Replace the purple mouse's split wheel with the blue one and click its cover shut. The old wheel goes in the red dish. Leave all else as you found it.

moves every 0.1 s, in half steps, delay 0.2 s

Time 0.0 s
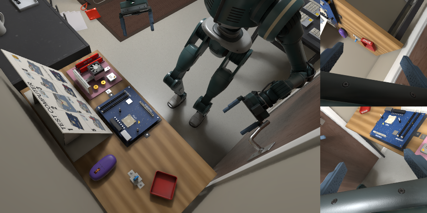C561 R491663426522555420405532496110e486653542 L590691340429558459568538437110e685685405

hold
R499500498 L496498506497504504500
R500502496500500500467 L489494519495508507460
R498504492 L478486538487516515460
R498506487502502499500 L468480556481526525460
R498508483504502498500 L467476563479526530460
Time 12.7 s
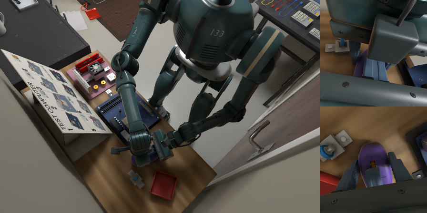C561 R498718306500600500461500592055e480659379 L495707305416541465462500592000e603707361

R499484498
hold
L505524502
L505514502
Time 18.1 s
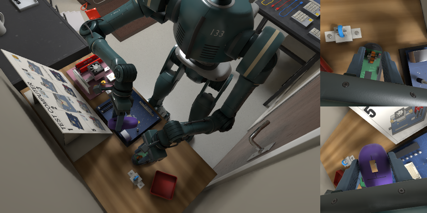C561 R474692332484585449464543583055e443663421 L495710305446581479463500593033e585701346

L500506500
hold
L500502500
hold
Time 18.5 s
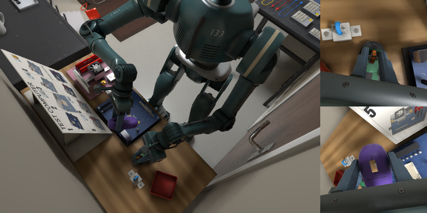C561 R474692332484585449464543583055e443663421 L495713305446581479463500593021e586702347

L500502500500500500497
L500502500500500500497
L500500500
L500492500
L500480500
L499466498
L499462498
L506472493500496500500
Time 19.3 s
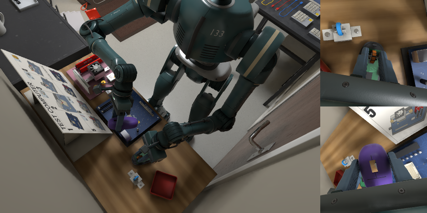C561 R474692332484585449464543583055e443663421 L495711305445581479463500593020e585702346

L515486484500488500500
L531498467500476500500
L541502455498466501500
L545504449498462501500
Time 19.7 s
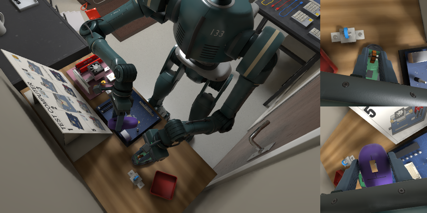C561 R474692332484585449464543583055e443663421 L497705303446581476460500591020e584700345

L547504449498462501500
L549504448498462501500
L548504450498462501500
L548508450499466498500
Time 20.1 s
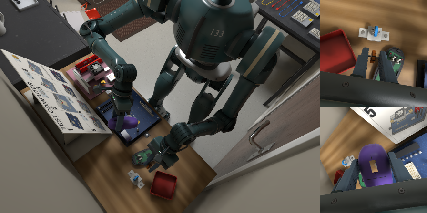C561 R474692332484585449464543583055e443663421 L506706293454580462436500577020e587702346

L545510454499470498500
L537512463498482501500
L527512475500492500500
L514506486500498500500
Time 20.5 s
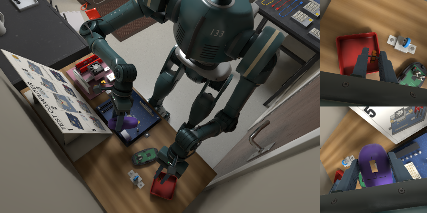C561 R474692332484585449464543583055e443663421 L517707282465580451419500558020e589702346

hold
hold
hold
L498510501
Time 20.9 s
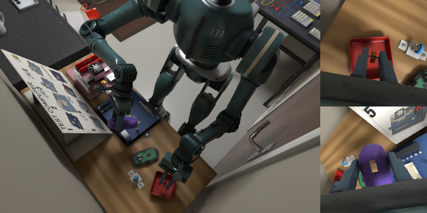C561 R474692332484585449464543583055e443663421 L520709278466580450417500555020e591702346

L500520500
L501528502
L501530502
L500522500
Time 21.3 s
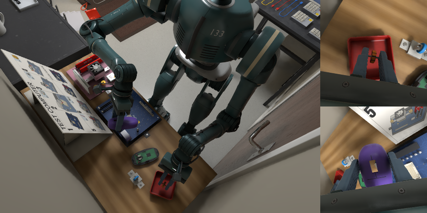C561 R474692332484585449464543583055e443663421 L520711278466580450417500556020e592703346

L500512500500500500513
L500506500
L500504500
hold
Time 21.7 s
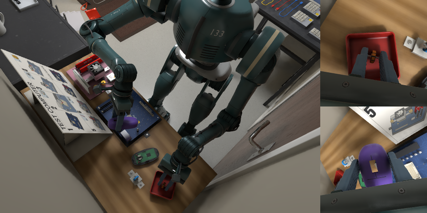C561 R474692332484585449464543583055e443663421 L520716278466580450417500556027e593703348

hold
hold
hold
hold
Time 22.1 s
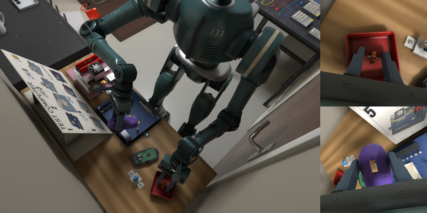C561 R474692332484585449464543583055e443663421 L520716278466580450417500556033e593703348

hold
hold
hold
hold
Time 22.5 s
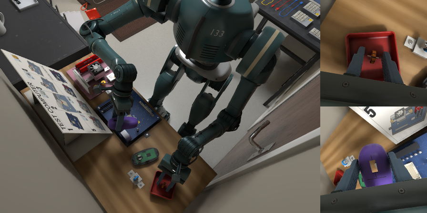C561 R474692332484585449464543583055e443663421 L520716278466580450417500556033e593703348

hold
L500498500
L500486500
L496472501
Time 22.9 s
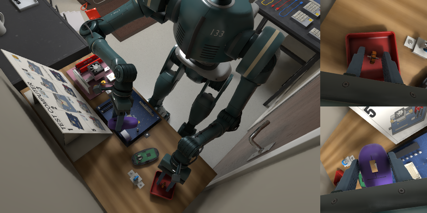C561 R474692332484585449464543583055e443663421 L520716278466580450417500556033e593703348

L482464504500504500500
L465460509500510500500
L436470517500520500500
L413488525499526503500
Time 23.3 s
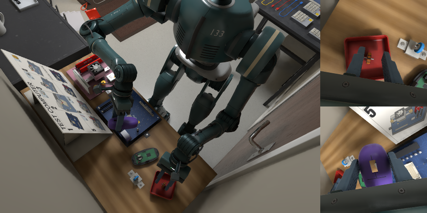C561 R474692332484585449464543583055e443663421 L518710279465580450418500557033e591702346

L406498524499526503500
L415502518498520501500
L438504510500512500500
L462506501501506502500
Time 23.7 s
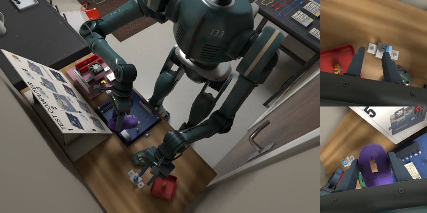C561 R474692332484585449464543583055e443663421 L499707284457579457430500571033e582699343

L484504497
hold
hold
hold
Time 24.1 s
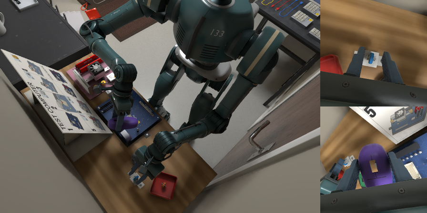C561 R474692332484585449464543583055e443663421 L492708284455579458432500574033e576697342

hold
hold
hold
hold
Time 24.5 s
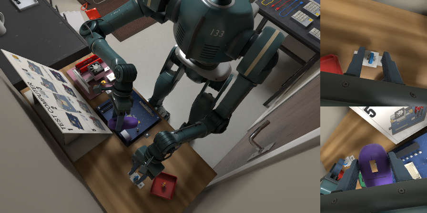C561 R474692332484585449464543583055e443663421 L492708284454579458432500574033e576697342

hold
hold
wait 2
L503506501
L503512501500502500500
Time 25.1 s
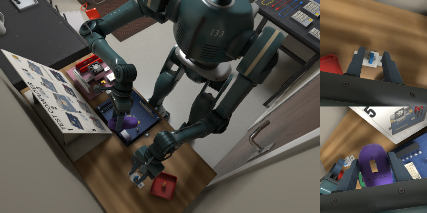C561 R474692332484585449464543583055e443663421 L492708284454579458432500574033e576697342

L502520499
L502526499500502500500
L500522500
L500512500500500500484
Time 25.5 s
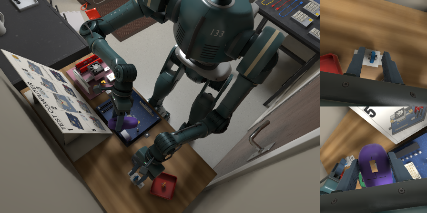C561 R474692332484585449464543583055e443663421 L493711284454579459433500574033e577698343

L500506500
hold
hold
hold
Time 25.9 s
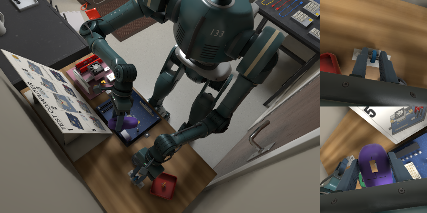C561 R474692332484585449464543583055e443663421 L493714284454579459433500575021e578698343

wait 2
L500490500
L500478500
L500466500
L499464503
